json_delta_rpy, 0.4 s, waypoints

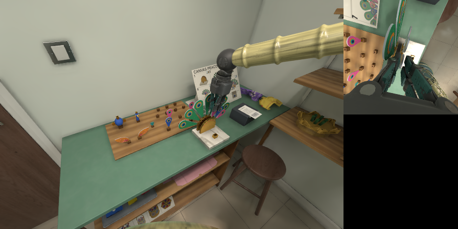R 713 -224 183, 0 3 -100, -86 -50 -2, 13. Base. Head 0 39. Camera 136 -1 597, 78 0 -63, 0 -100 0

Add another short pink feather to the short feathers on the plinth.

{"arm": {"position": {"x": -0.7, "y": -8.8, "z": 75.8}, "rotation": {"roll": -0.8, "pitch": 0.0, "yaw": 0.0}}}
